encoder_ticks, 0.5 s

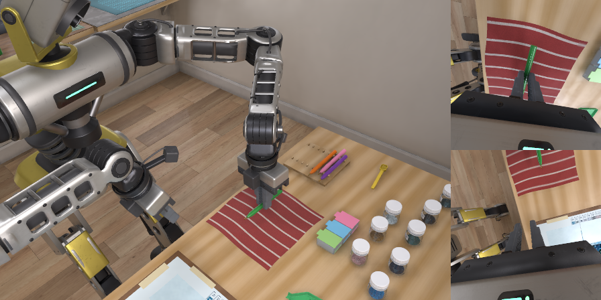R joints 85 37 -88 125 -96 69 6, 341 -21 123, 5 37 -93, 99 -14 0, 18. L joints 81 44 -93 103 81 -82 142, 437 177 45, 0 0 -100, 99 -14 0, 10. Torso joints 330. Base. Camera 828 -339 727, -54 56 -63, 77 64 -9
3012,2469,1044,3467,950,2835,2115,18,2966,2545,989,3216,2971,1114,3663,10,330,0,0,2048

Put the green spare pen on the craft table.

3012,2469,1044,3467,951,2834,2115,18,2929,2514,977,3192,2938,1145,3677,25,330,0,0,2048
